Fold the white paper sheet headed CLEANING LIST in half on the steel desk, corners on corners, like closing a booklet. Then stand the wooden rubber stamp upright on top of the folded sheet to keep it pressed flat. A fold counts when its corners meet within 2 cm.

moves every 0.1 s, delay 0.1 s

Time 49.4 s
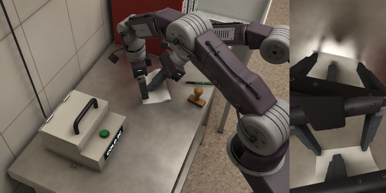C547 R502712450439577483473500596000e596643429 L497710452516599502485500599104e526617407

L503508499501500500500
L502506500
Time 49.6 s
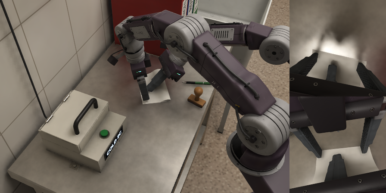C547 R502712450439577483473500596000e596643429 L497712452517598502484501599104e525618407

R501499499 L501502499500500500500
hold
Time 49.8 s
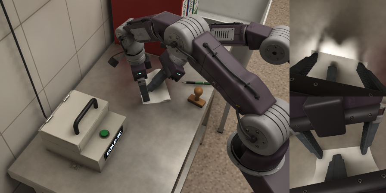C547 R502712450439577483473500596000e596643429 L498713452518598503484500599104e525618407

hold
hold
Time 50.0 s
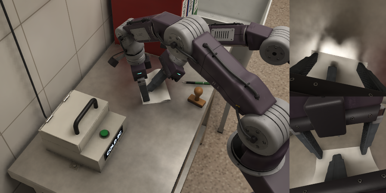C547 R502712450439577483473500596000e596643429 L498713452518598502485500599104e525619407

R503490501500503501540
R505482504500506500540
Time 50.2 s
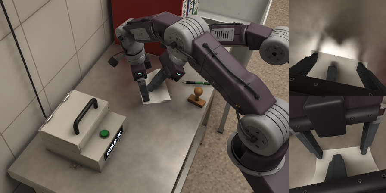C547 R502712450439577483473500596000e596643429 L498713452518598502484500599104e525619407

R509476506500508498540
R512476506501508495540
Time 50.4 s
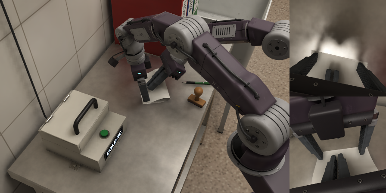C547 R502708451438577486477500597022e597636429 L498713452518598502484500599104e525619407

R515482504502505491524
R517492502502502486500
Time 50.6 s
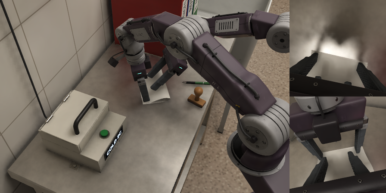C547 R504703452439579489483500599062e598629428 L498713452518598502484500599104e525619407

R517502502502501486500
R516508503502501488500
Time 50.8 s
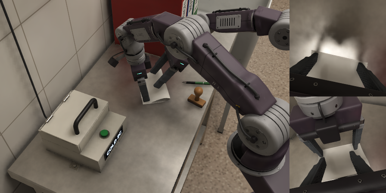C547 R507701453446584491484500599064e598628427 L498713452518598502484500599104e525619407

R513512502502500492500
R510515501
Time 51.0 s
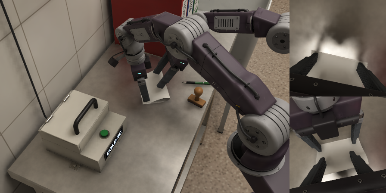C547 R510703454454588493485500599064e597631427 L498713452518598502484500599104e525619407

R508517500500500498500
R507516500500500498500
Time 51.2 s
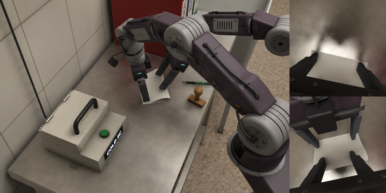C547 R512706454457590494485500599064e596632427 L498713452518598502484500599104e525619407

R507515500
R506512500
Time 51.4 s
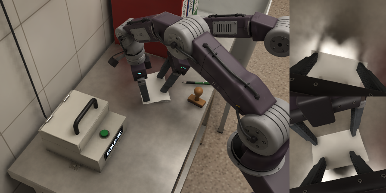C547 R514710454458591494485500599064e596634427 L498713452518598502484500599104e525619407

R504507500
R504504500
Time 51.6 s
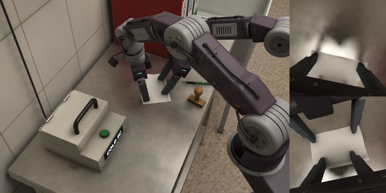C547 R514712454458590494485500599064e596634427 L498713452518598502484500599104e525619407

hold
R503504500500500498500
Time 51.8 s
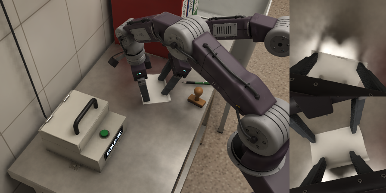C547 R514712454458590494485500599064e596633428 L498713452518598503484500599104e525619408

hold
hold
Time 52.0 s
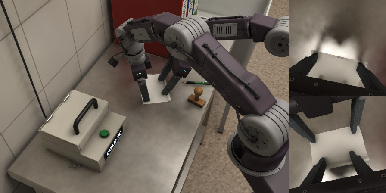C547 R514712454458591494485500599064e596634428 L498713452518598502484500599104e525619408

hold
R504494500 L500492500
